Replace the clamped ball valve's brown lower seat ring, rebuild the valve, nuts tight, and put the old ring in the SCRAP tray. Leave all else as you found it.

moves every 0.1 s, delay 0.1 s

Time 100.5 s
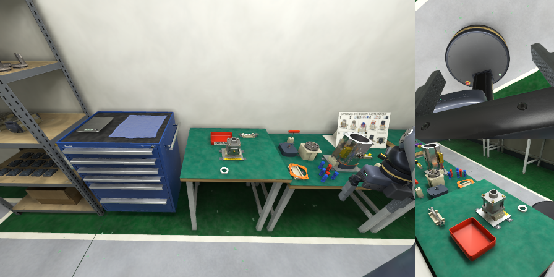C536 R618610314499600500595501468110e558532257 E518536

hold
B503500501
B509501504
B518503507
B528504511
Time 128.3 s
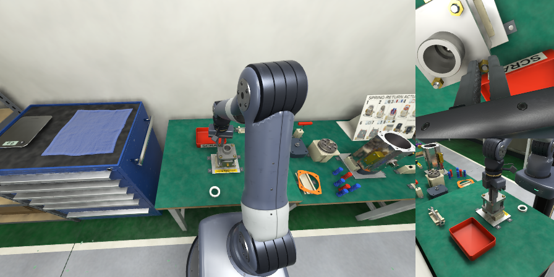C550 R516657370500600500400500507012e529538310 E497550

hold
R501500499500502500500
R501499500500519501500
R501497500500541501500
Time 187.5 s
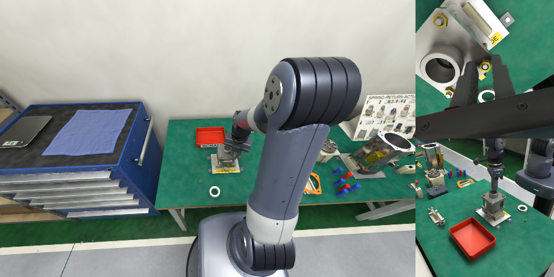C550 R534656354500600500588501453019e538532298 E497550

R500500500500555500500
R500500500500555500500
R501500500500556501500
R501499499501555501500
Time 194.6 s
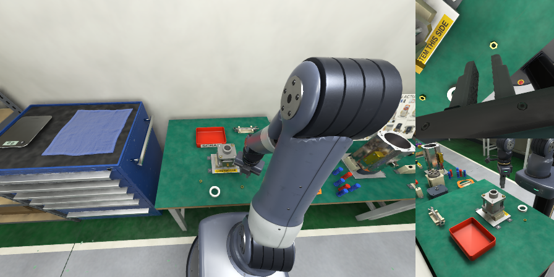C550 R540663332500600500582500442019e537531291 E497550

R490470539500552501500
R489478544500551501500
R488485547500549500500
R487491548500547500500
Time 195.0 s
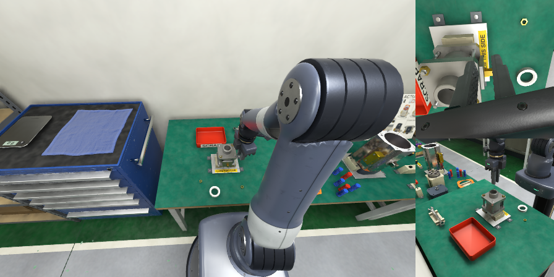C550 R535651350500600500519500402019e536531289 E497550

R487498548500546501500
R489505543501542501500
R494516525501525500500
R498523508501509500500
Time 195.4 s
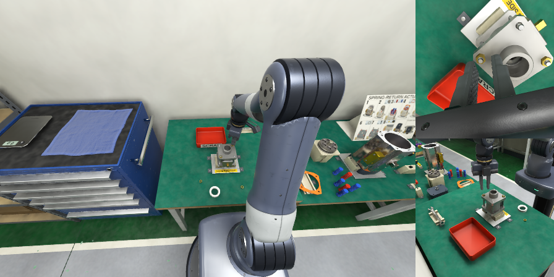C550 R533649370500600500458500409019e537535304 E497550

R500519500
R501512499500500500480
hold
hold
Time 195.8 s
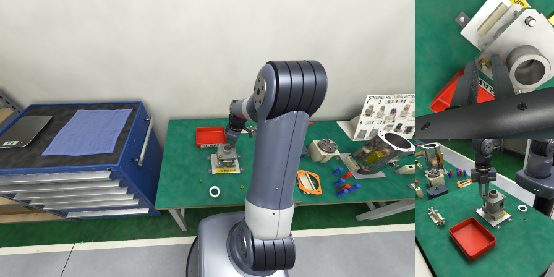C550 R533657371500600499455499411014e537538310 E497550

hold
hold
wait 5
R500498499501485500500
R500498499500469500500
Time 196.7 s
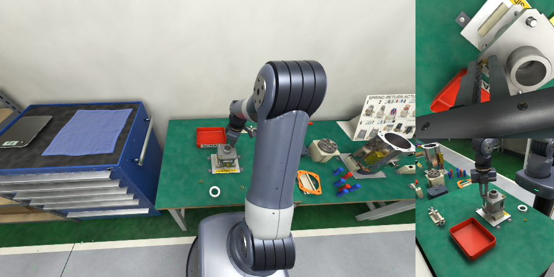C550 R533657371500600500455500411012e537538310 E497550

R500498499500456500500
R500498499500449500500
R500498499500445500500
R500498499500445500500
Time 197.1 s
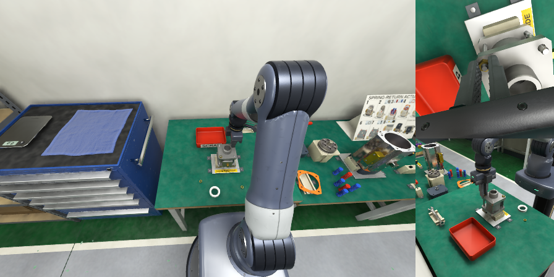C550 R533657371500600500514500401012e537538310 E497550

R500498499500444500500
R500498499500444500500
R500498499500444500500
R500498499500445500500
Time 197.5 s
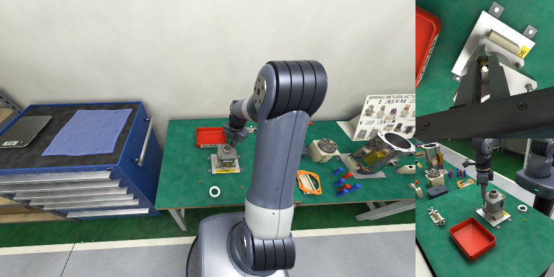C550 R533657371500600500583500444012e537538310 E497550

R500498499500444500500
R500498499500445500500
R500498499500444499500
R500498499501445499500
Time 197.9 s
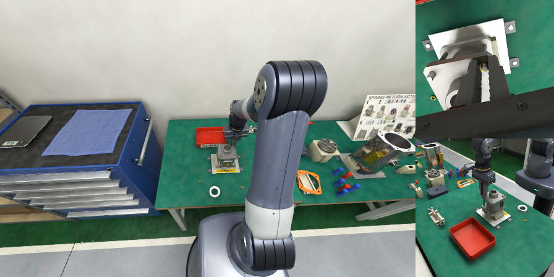C550 R533657371499600500597501524012e537538310 E497550

R500498499500445500500
R500498499500444500500
R500498499500444500500
R500498499500445500500
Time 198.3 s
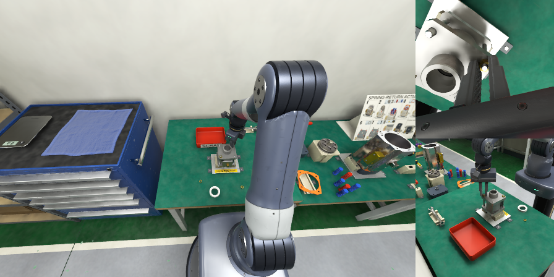C550 R533657371500600500548500588012e537538310 E497550

R500498499500444500500
R500498499500444500500
R500498499500445500500
R500498499500445499500
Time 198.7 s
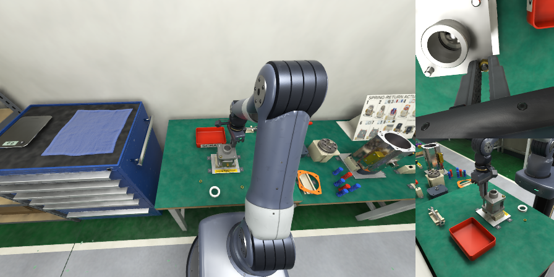C550 R533657371499600500467500594012e537538310 E497550

R500498499500445499500
R500498499500447500500
R500498499500459500500
R500498499500473500510
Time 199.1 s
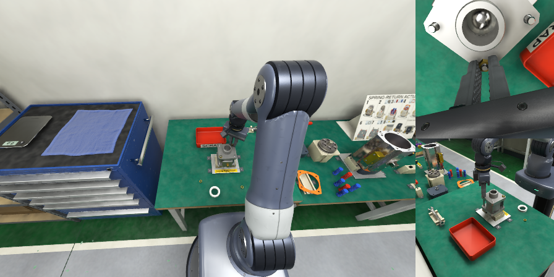C550 R533657371500600500409500540012e537538310 E497550

R500498499500487500508
R500498499500496500500
hold
hold
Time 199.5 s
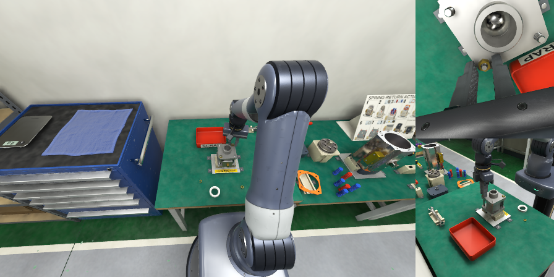C550 R533656371500600500401500516020e537538310 E497550

hold
hold
R500500499
R500501499
hold
R501500499
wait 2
R500499499500523500500
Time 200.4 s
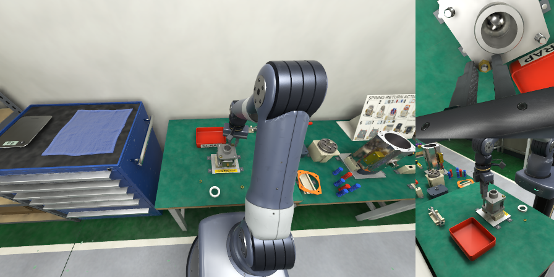C550 R533657371500600500401500517020e537538310 E497550

R500499499500546500500
R501499500500554500500
R501499500500555500500
R500500499501556500500
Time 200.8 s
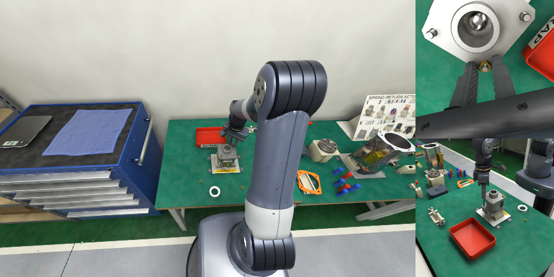C550 R533657371500600500424500565020e537538310 E497550

R500500499501555500500
R501499499500555501500
R501499499500555501500
R500500499500555500500
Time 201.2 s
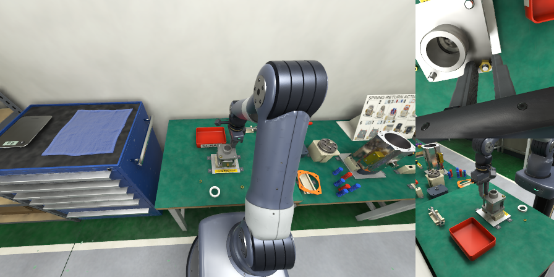C550 R533657371500600500498500600020e537538310 E497550

R500500499500556500500
R500500500500556501500
R501499500500555501500
R501499499500555500500
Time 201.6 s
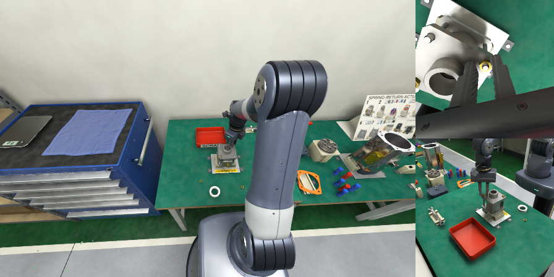C550 R533657371500600500573500569020e537538310 E497550

R500499499500556500500
R500500499500556500500
R501500500500556501500
R500499500500555501500
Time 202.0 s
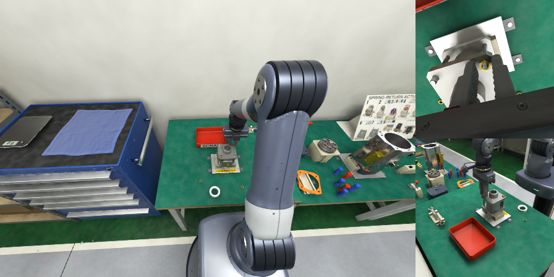C550 R533657371500600500600500492020e537538310 E497550

R500499499500555500500
R500499499500555500500
R501500499501556500500
R501500500501555500500
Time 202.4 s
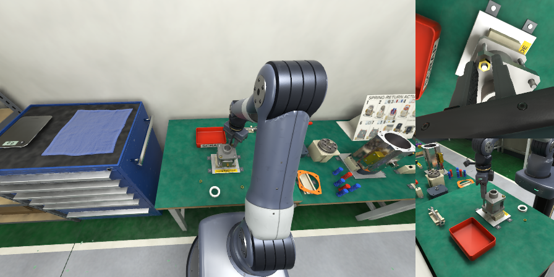C550 R533657371500600500561500421020e537538310 E497550

R500499499500555501500
R500499499500556501500
R501499499500555500500
R501500499500548500500
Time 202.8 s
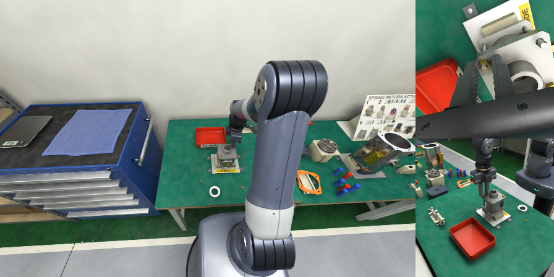C550 R533657371499600500483500401020e537538310 E497550

R500500500500539500500
R500500500500523500500
R500499499500508500500
hold
